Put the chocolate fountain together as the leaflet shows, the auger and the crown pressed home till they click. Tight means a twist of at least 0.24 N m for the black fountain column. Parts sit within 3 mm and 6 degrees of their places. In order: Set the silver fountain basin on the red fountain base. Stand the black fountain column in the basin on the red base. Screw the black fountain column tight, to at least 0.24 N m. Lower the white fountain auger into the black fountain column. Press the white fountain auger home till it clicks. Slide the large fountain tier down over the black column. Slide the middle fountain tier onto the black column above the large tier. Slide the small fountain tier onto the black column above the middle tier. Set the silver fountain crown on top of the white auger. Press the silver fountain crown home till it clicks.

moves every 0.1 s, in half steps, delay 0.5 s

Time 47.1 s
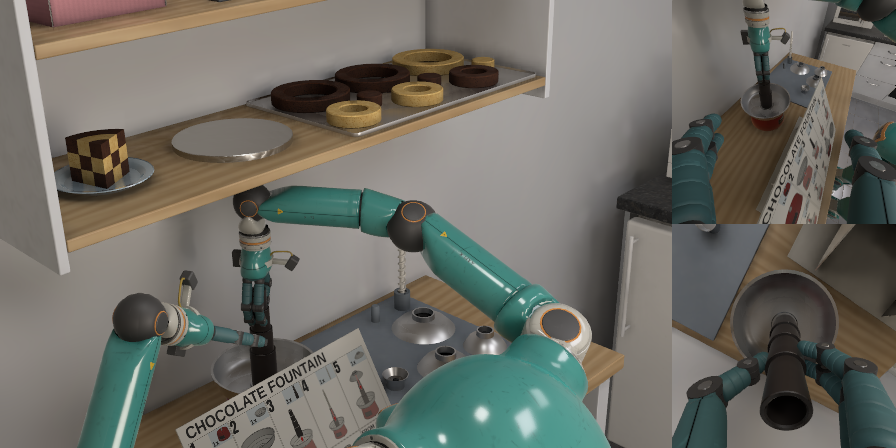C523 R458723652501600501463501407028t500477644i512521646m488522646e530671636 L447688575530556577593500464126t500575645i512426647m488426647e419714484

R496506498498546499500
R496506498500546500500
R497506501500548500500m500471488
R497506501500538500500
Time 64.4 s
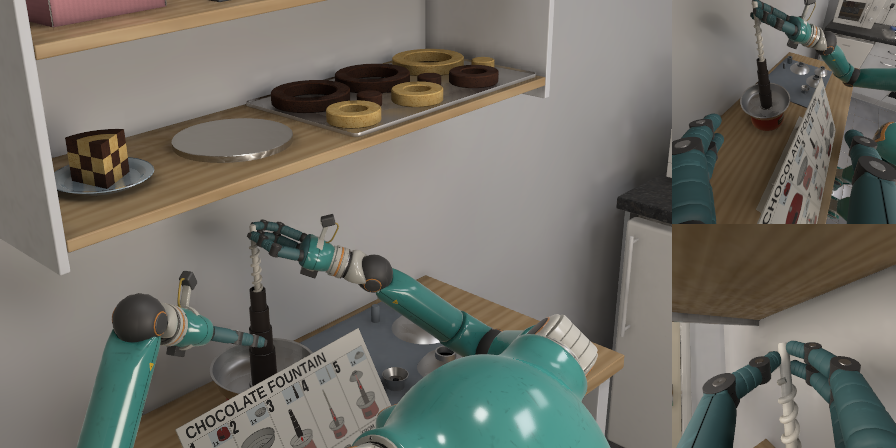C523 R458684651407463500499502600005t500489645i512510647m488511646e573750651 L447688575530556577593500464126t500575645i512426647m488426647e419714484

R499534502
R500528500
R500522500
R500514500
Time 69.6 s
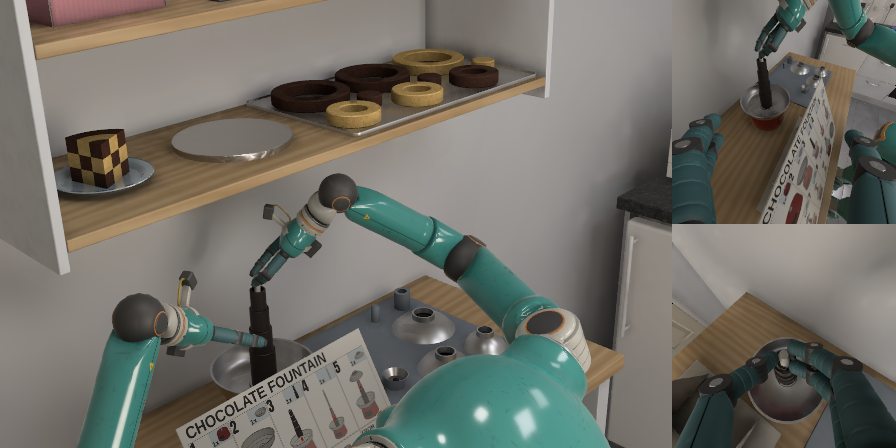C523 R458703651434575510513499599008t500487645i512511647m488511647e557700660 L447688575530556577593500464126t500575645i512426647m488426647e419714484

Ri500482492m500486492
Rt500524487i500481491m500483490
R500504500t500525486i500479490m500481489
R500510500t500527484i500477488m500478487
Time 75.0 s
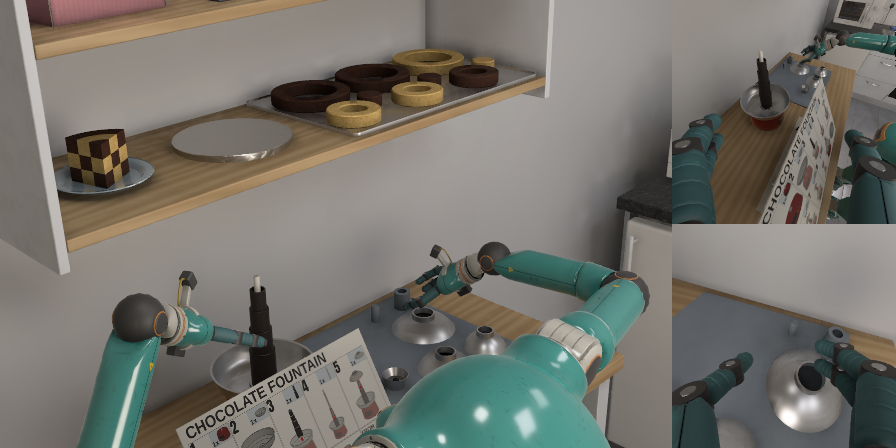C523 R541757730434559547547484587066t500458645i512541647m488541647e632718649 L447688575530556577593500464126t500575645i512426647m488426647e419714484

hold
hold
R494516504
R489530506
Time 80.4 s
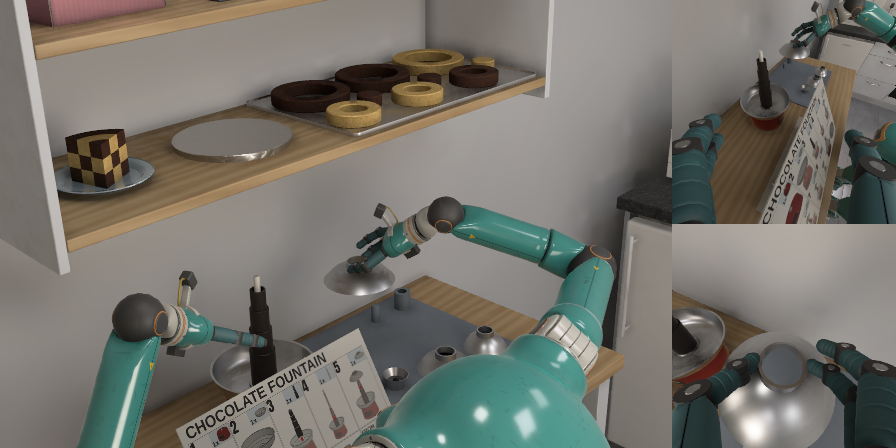C523 R505715694427557538534483592053t500467644i512542647m488530647e618707658 L447688575530556577593500464126t500575645i512426647m488426647e419713484

R432440431500492500500
R429446432499492502500
R427460436499492502500
R426474440502492501500
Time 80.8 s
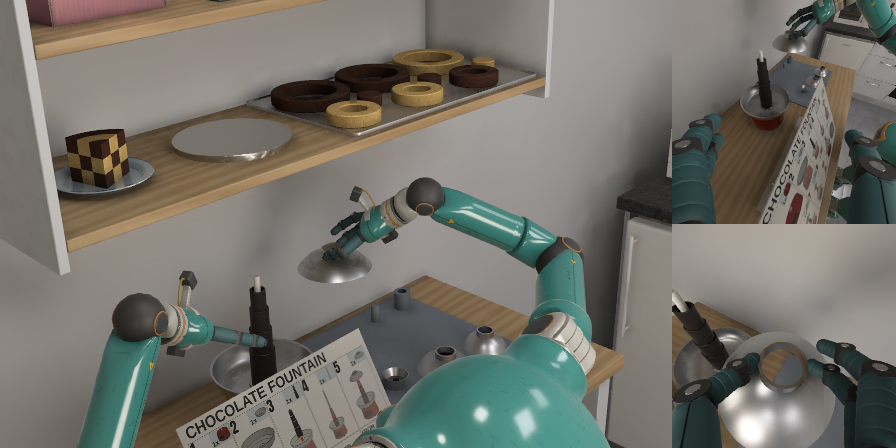C523 R491698678425557534529482594053t500467644i512542647m488530647e599702663 L447688575530556577593500464126t500575645i512426647m488426647e419713484

R423496447502492501500
R426516455499492502500
R440528468499492502500
R458534477502492501500
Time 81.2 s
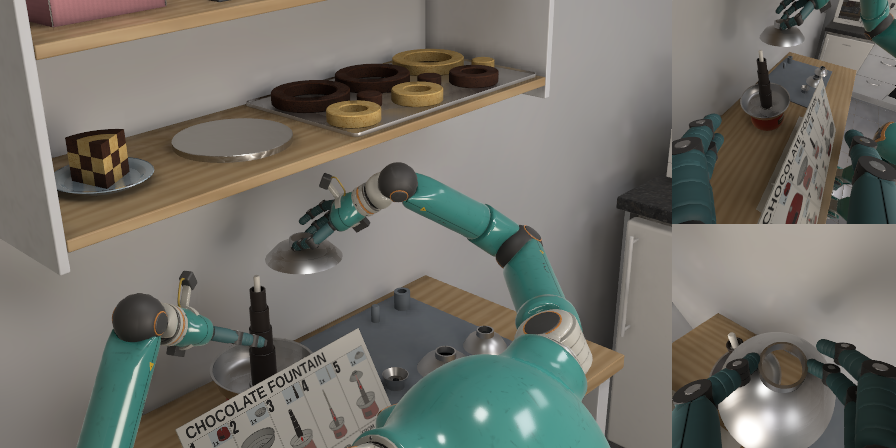C523 R477687665423556530525482595053t500467644i512542647m488530647e584697665 L447688575530556577593500464126t500575645i512426647m488426647e419713484

R477544488502494501500
R493554495e503540503
R500562500
R502566501
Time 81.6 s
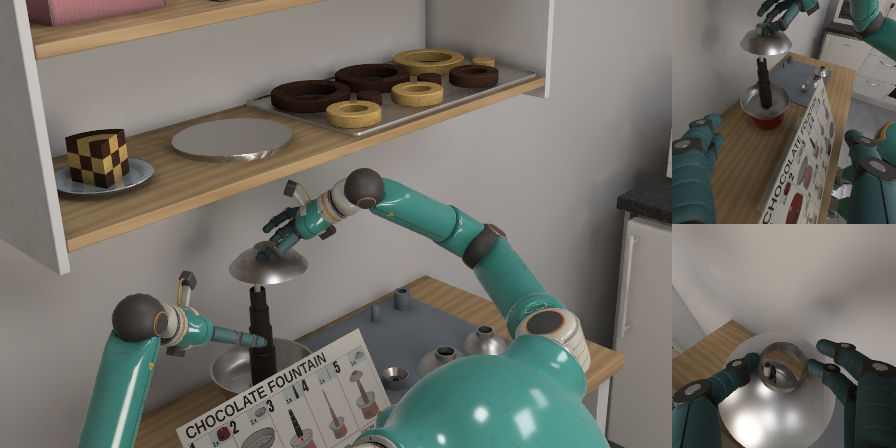C523 R460689653421556526519482597053t500467644i512542647m488530647e564696662 L447688575530556577593500464126t500575645i512426647m488426647e419714484

R502568501
R501570498
R500566500
R500566500
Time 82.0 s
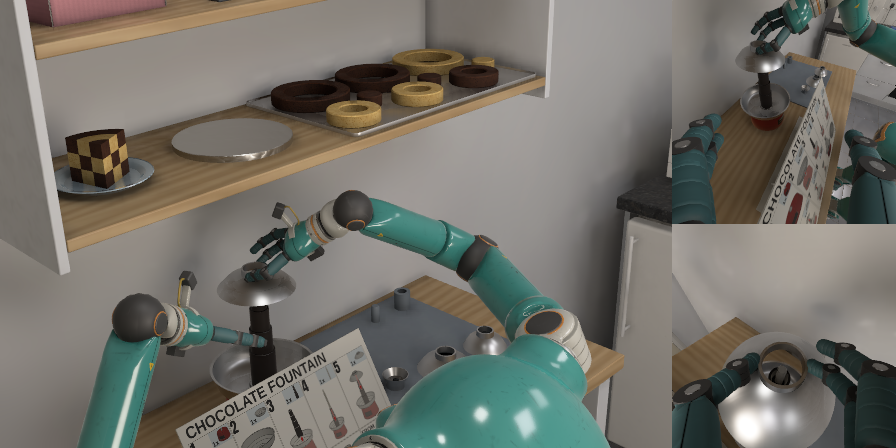C523 R457700651420556524516482597053t500467644i512542647m488530647e564703662 L447688575530556577593500464126t500575645i512426647m488426647e419714484

R500556500
R501540498
R500520500
hold
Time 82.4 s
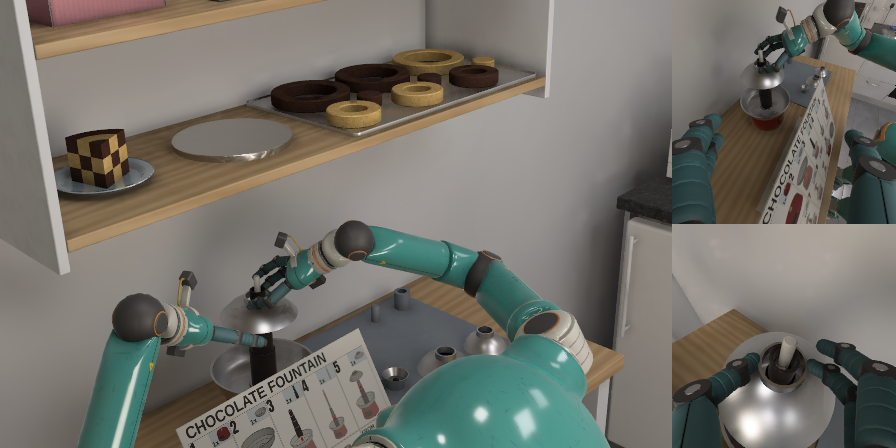C523 R457715651420555524516481597053t500467644i512542647m488530647e567712663 L447688575530556577593500464126t500575645i512426647m488426647e419714484

R500500500
hold
hold
R503498499
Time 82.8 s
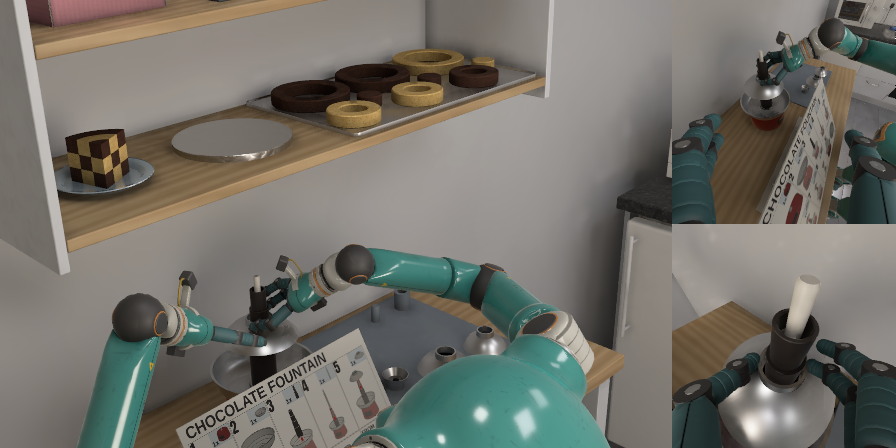C523 R457724651420556524516482597053t500467644i512542647m488530647e569717663 L447688575530556577593500464126t500575645i512426647m488426647e419714484

R503500499
R502508501
R502516501
R500526500
R501532498
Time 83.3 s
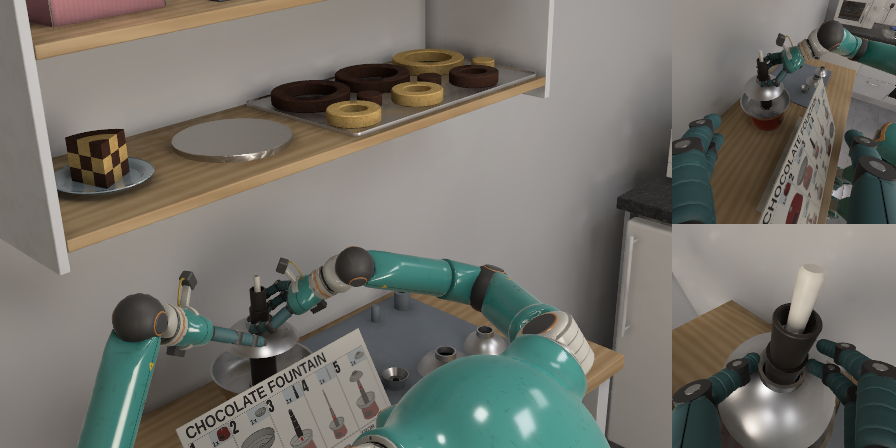C523 R457724651420556523516482597053t500467644i512542647m488530647e569718663 L447688575530556577593500464126t500575645i512426647m488426647e419714484

R501536498
R500536500
R500536500
R500530500
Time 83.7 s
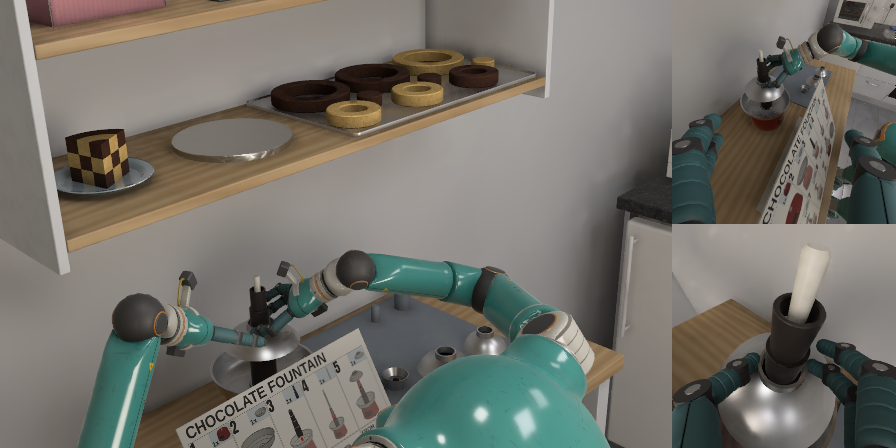C523 R457728651420556524516482597053t500467644i512542647m488530647e570719662 L447688575530556577593500464126t500575645i512426647m488426647e419714484

R500516500
hold
hold
R503500499t500506499m500491498
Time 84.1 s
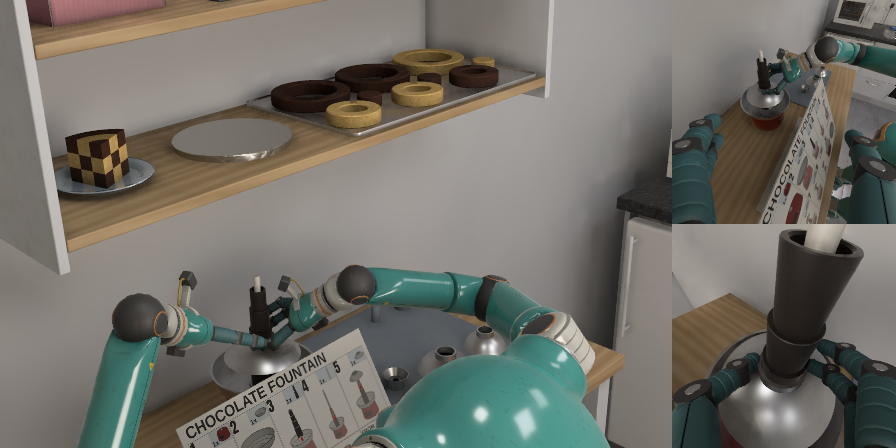C523 R457735651420556523516482597053t500467644i512542647m488530647e571723662 L447688575530556577593500464126t500575645i512426647m488426647e419714484

R509498499t500499500m500499500
R525492502498502499500t500498500i500502500m500501500
R546486505496504498500t500498500i500503500m500503500
R570480519493508495500t500497500i500505500m500504500
R585480535487512490500t500495500m500509500
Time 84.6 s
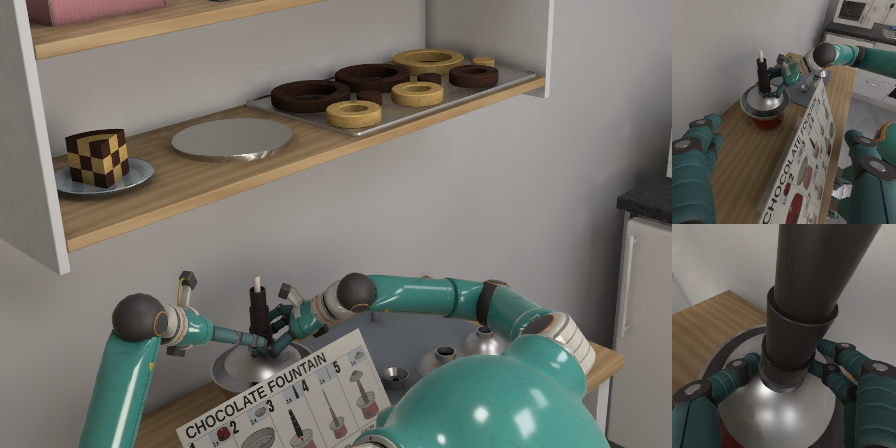C523 R458738651420555523516482597053t500467644i512542647m488530647e572725662 L447688575530556577593500464126t500575645i512426647m488426647e419714484

R586486552481518488500t500495501i500501500m500508500
R582494563480522487500i500497500
R581504565480524487500t500498501i500495500
R583514560483524488500i500495500
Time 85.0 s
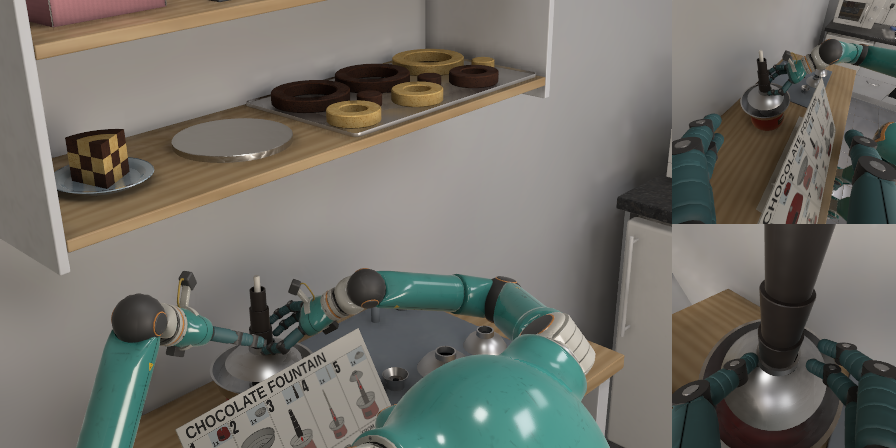C523 R464736652421557524518483597057t500464644i512544647m488532647e576724662 L447688575530556577593500464126t500575645i512426647m488426647e419714484

R588522553489526491500
R589526545494526493500
R591532537498526495500
R592536535499526497500
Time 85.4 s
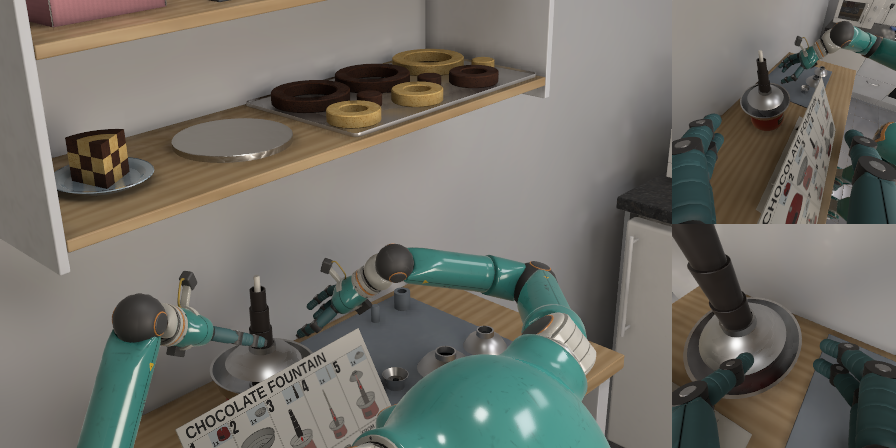C523 R485734665431568527532495594067t500458645i512544647m488540647e595716664 L447688575530556577593500464126t500575645i512426647m488426647e419714484

R592538533503526499500
R591538532505526498500
R591540531510528498500
R591540531512528498500
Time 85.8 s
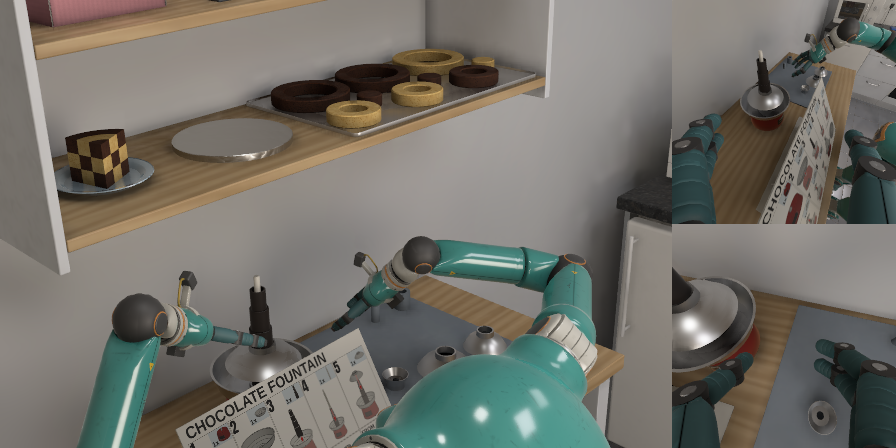C523 R502739675440573534548499588066t500458645i512541647m488540647e608712661 L447688575530556577593500464126t500575645i512426647m488426647e419714484

R592542529514528497500
R590544528517530496500
R587544526515530496500
R578544525511526494500
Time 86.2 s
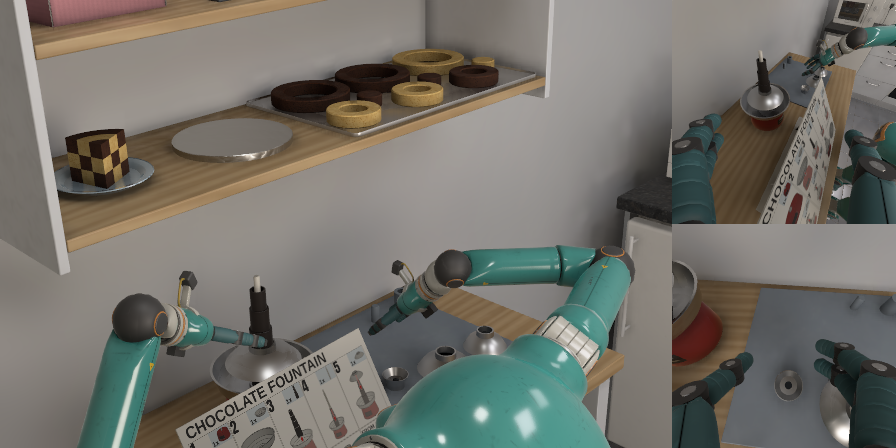C523 R525748683450572549566495575066t500458645i512541647m488540647e629703652 L447688575530556577593500464126t500575645i512426647m488426647e419714484

R561536520509520495500
R543524512503514497500
R522512505
hold
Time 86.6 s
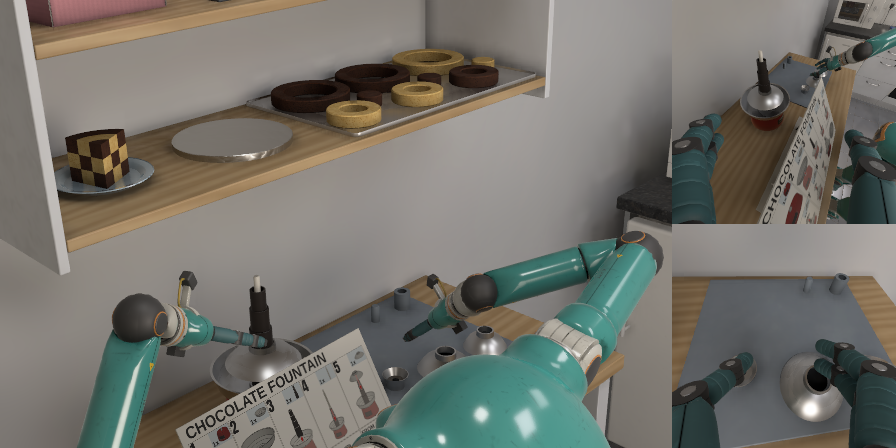C523 R545757689464566565580486558066t500458645i512541647m488540647e636693645 L447688575530556577593500464126t500575645i512426647m488426647e419714484

hold
hold
R498514506t500503500i500498500m500498500
R495528511t500515498i500488499m500489498
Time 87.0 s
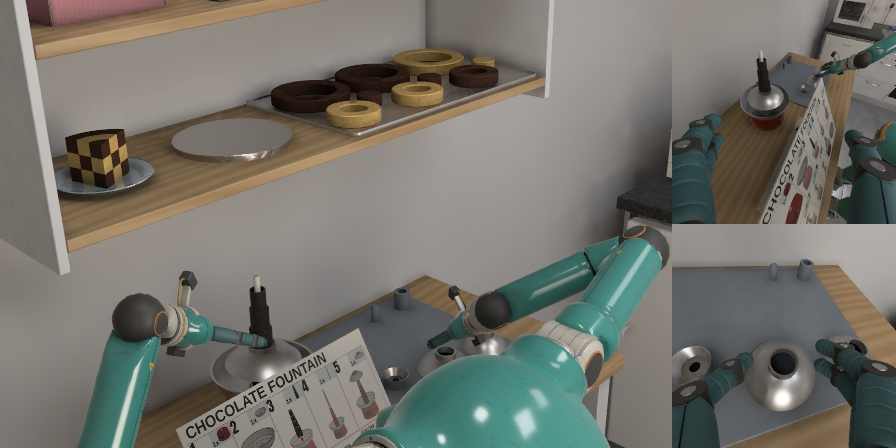C523 R555762692472565571585483549066t500458645i512541647m488540647e637690643 L447688575530556577593500464126t500575645i512426647m488426647e419714484

R494538515t500504500i500497500m500497500
R492538514t500517497i500486498m500486498
R494534513t500494501i500503500m500503500
R496528509m500504500
R498516506
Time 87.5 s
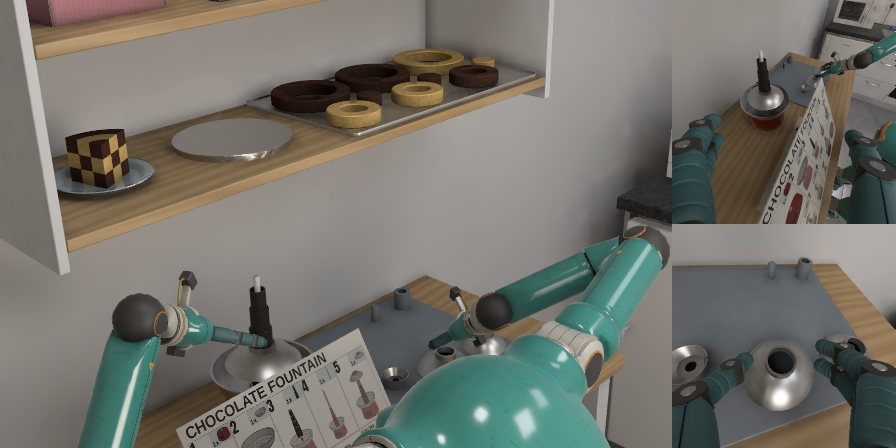C523 R554765693472565571585483549063t500460645i512540647m488540647e638695644 L447688575530556577593500464126t500575645i512426647m488426647e419714484

hold
Rt500499500
hold
Rt500510500i500502500m500491500
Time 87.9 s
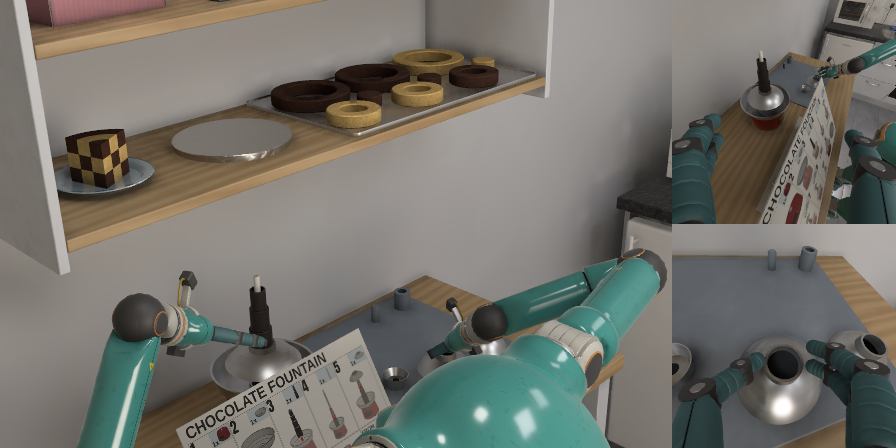C523 R553772696472565571585482549047t500468645i512532646m488532646e638706646 L447688575530556577593500464126t500575645i512426647m488426647e419714484

Rt500511500m500489500
hold
Rt500505500m500495500
Rt500507499m500493500
Rt500509498m500489499
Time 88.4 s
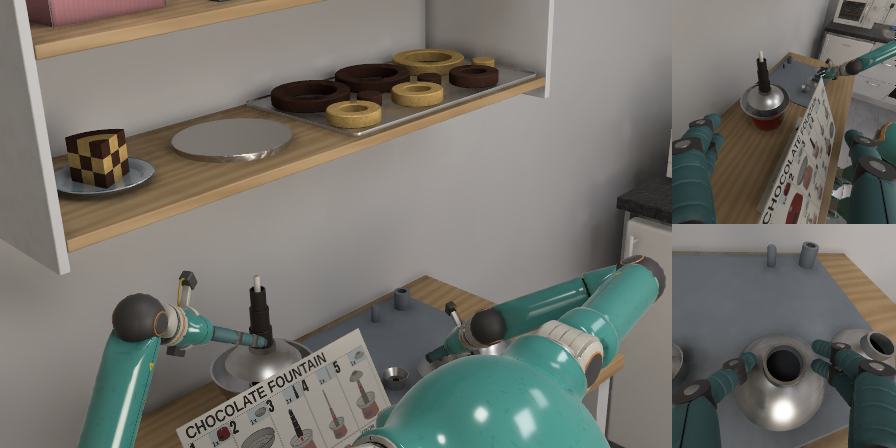C523 R553774696472565571585482549057t500463646i512538646m488536646e638707646 L447688575530556577593500464126t500575645i512426647m488426647e419714484

Rt500511498m500486499
Rt500512497m500483497
Rt500513496m500481495
Rt500514496m500480494
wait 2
R502490501
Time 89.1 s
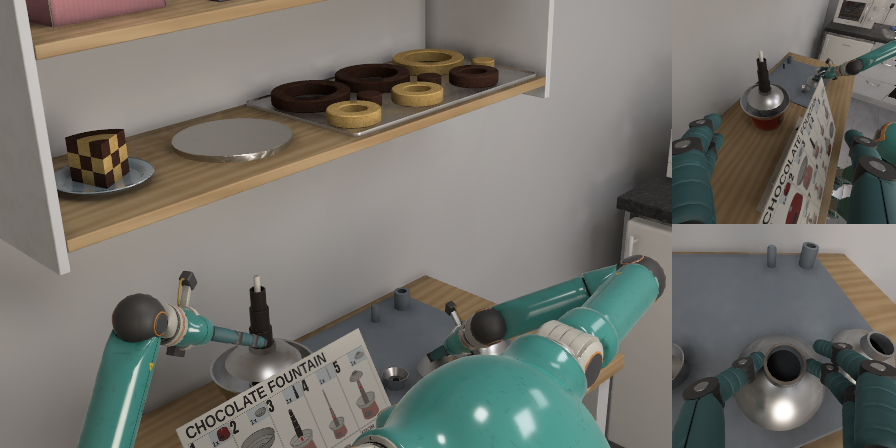C523 R553773696472565571585482549045t500472646i512539646m488529648e638707646 L447688575530556577593500464126t500575645i512426647m488426647e419714484

R500476500
R497462501
R497458501
R500464500
R500474500
R500486500
hold
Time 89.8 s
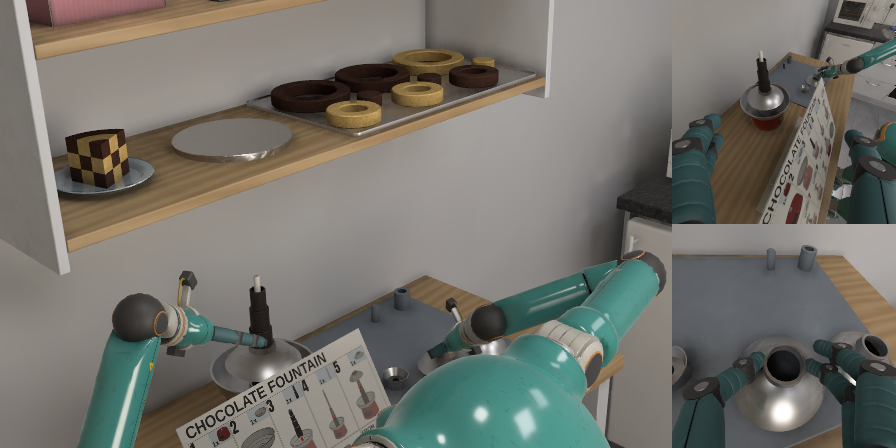C523 R553769696472565571585482549045t500472646i512539646m488529648e637702645 L447688575530556577593500464126t500575645i512426647m488426647e419714484

hold
hold
R490482493500498500500
R479460489500494500500
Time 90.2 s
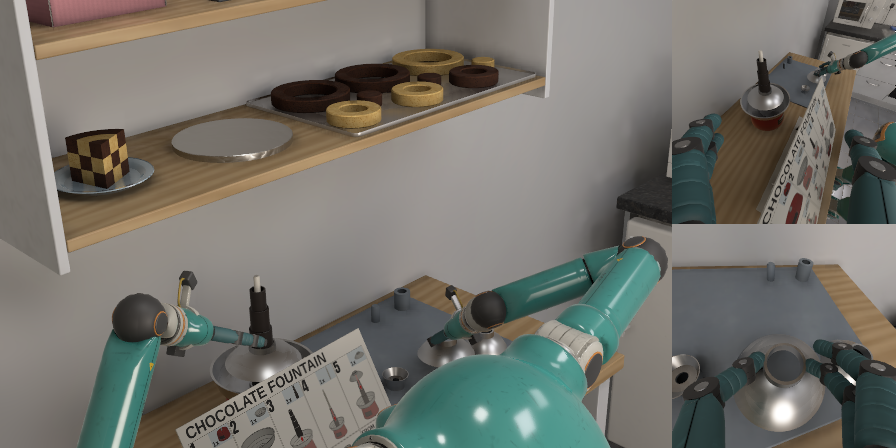C523 R553764696472565571585482549045t500472646i512539646m488529648e637696645 L447688575530556577593500464126t500575645i512426647m488426647e419714484

R462436482500490500500
R451422477500488500500
R443418471500488500500
R440418468502486501500
R436420466502486501500
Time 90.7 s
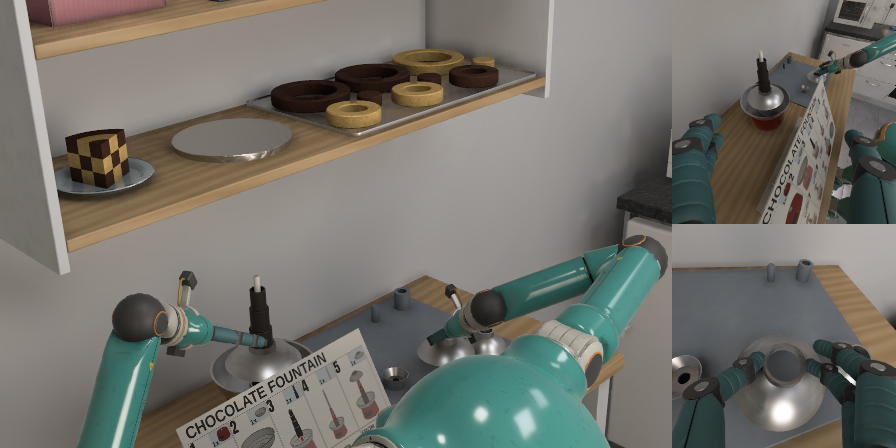C523 R552762696472565571585483550045t500472646i512539646m488529648e637696645 L447688575530556577593500464126t500575645i512426647m488426647e419714484

R434420465500488500500
R433424463500488500500
R433426463500488500500
R430424461500490500500
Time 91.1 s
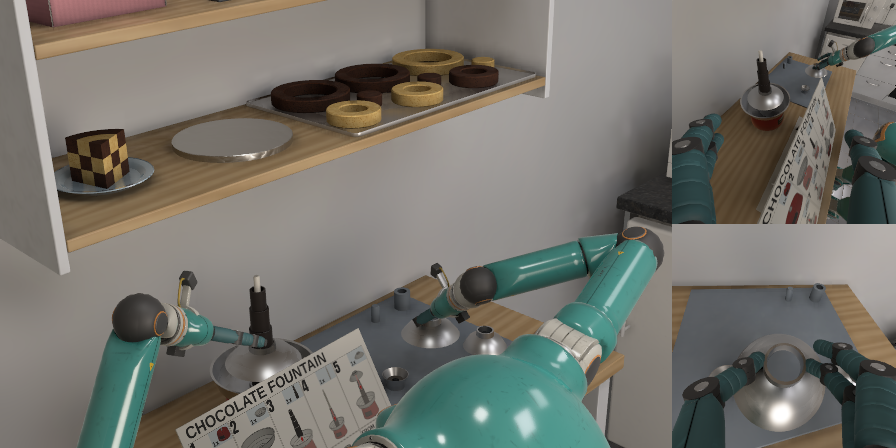C523 R542747691466565568581482556045t500472646i512539646m488529648e635693646 L447688575530556577593500464126t500575645i512426647m488426647e419714484

R430426461502490501500
R430426459502490501500
R429426458500492500500
R429428458500492500500
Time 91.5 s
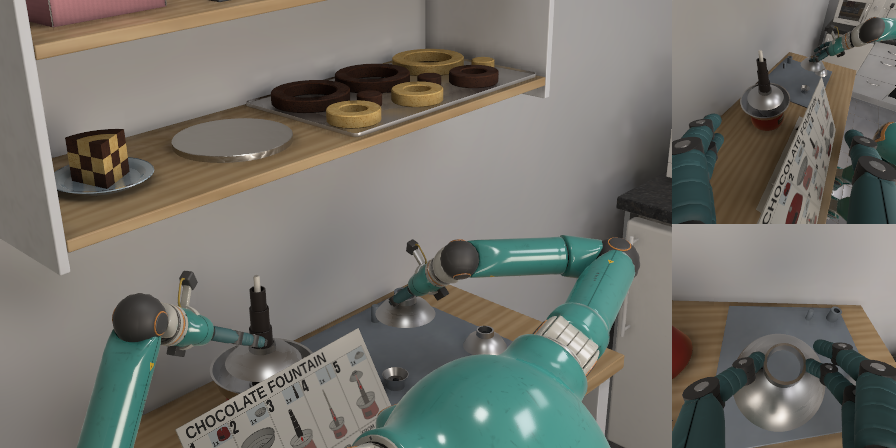C523 R526728683459564565574482565045t500472646i512539646m488529648e621703656 L447688575530556577593500464126t500575645i512426647m488426647e419714484

R428428456502490501500e413448506
R428430456501490503500e427430497
R427430458501490503500e428432491
R422440458500490500500e425440487
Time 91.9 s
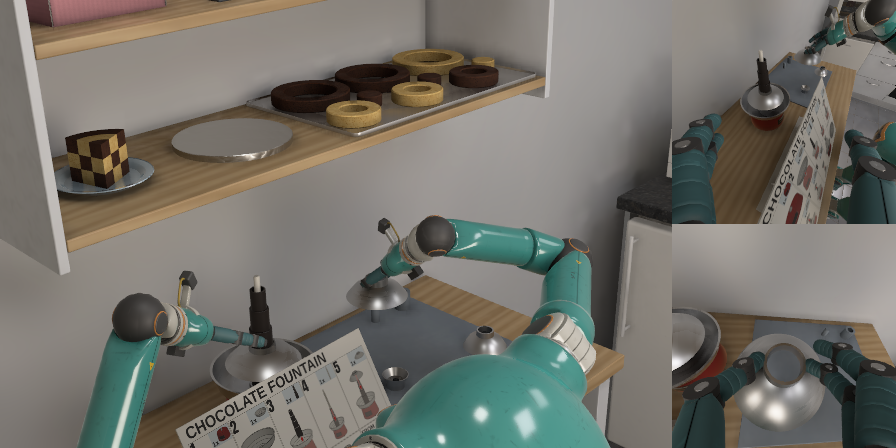C523 R513714675455564562570482569045t500472646i512539646m488529648e604704662 L447688575530556577593500464126t500575645i512426647m488426647e419713484

R419442461500490500500e425442481
R414454463499488502500e424460478
R411466464501488503500
R417490471502488501500
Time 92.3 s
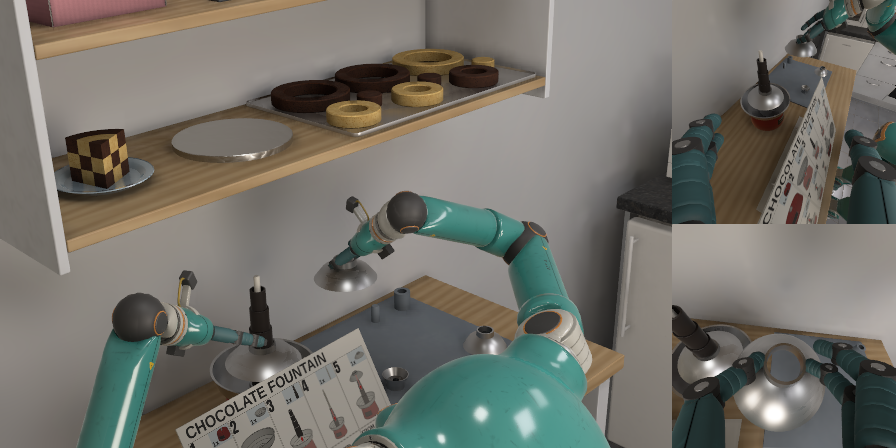C523 R495697665451564559565481574045t500472646i512539646m488528648e580690664 L447688575530556577593500464126t500575645i512426647m488426647e419714484

R423510478502490501500
R428524484501488503500
R440530487501488503500
R464534493500490500500
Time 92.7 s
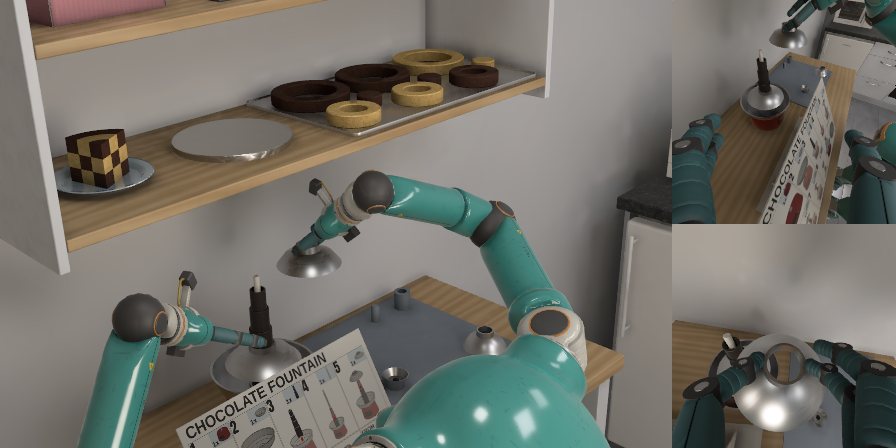C523 R477686657446564555559481579045t500472646i512539646m488528648e563681659 L447688575530556577593500464126t500575645i512426647m488426647e419713484

R485540496500494500500
R496550500
R500560500
R502564501
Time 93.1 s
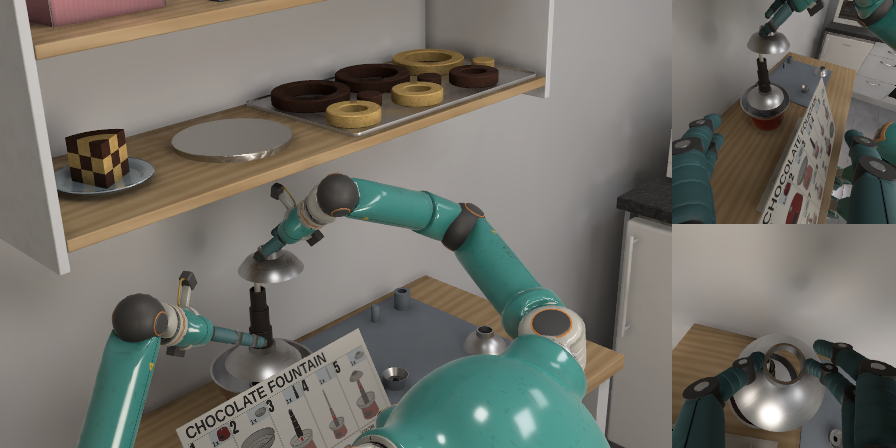C523 R460689652442563551552481583045t500472646i512539646m488528648e553683656 L447688575530556577593500464126t500575645i512426647m488426647e419714484

R500564500
R500552500
R501538498
R501520498
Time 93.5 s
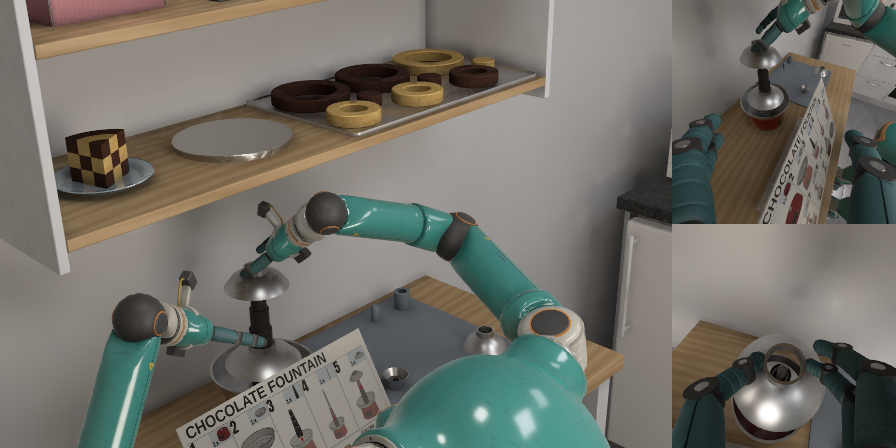C523 R457697651440563549549481585045t500472646i512539646m488528648e552687657 L447688575530556577593500464126t500575645i512426647m488426647e419713484

R500508500
R500500500
hold
hold
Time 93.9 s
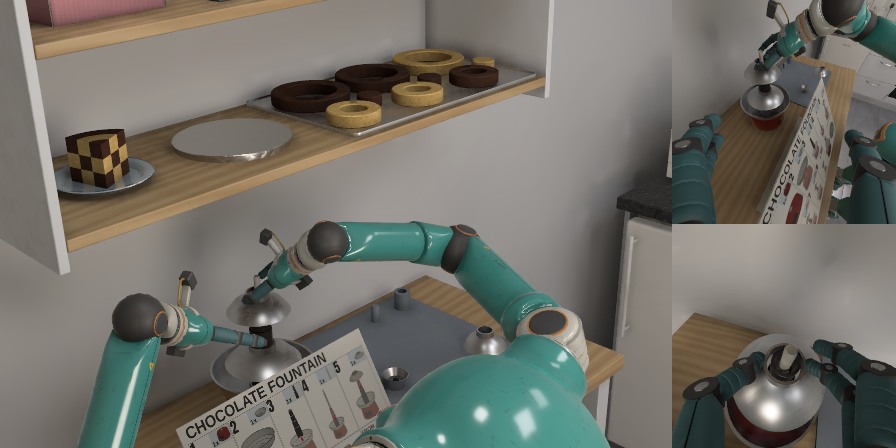C523 R457711651440563549549481585045t500472646i512539646m488528648e554695659 L447688575530556577593500464126t500575645i512426647m488426647e419714484

hold
hold
R503502499
R503508499
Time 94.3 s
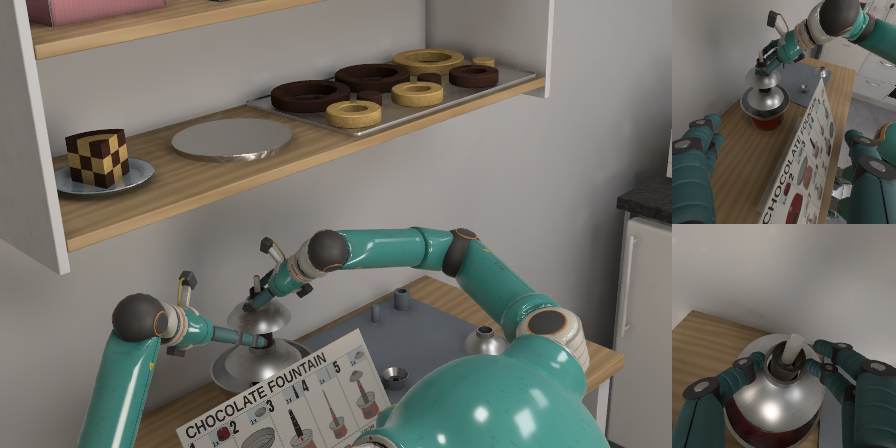C523 R457713651440563549549481585045t500472646i512539646m488528648e554696659 L447688575530556577593500464126t500575645i512426647m488426647e419714484

R503516499
R500524500
R500530500
R500534500
R500534500
R501532498
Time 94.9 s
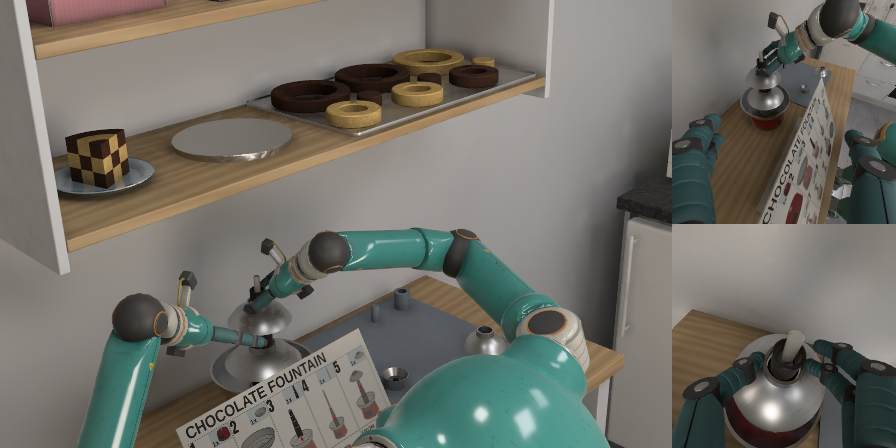C523 R457715651440563549549481585045t500472646i512539646m488528648e555697659 L447688575530556577593500464126t500575645i512426647m488426647e419714484

R501526498
R500514500
hold
R500500500
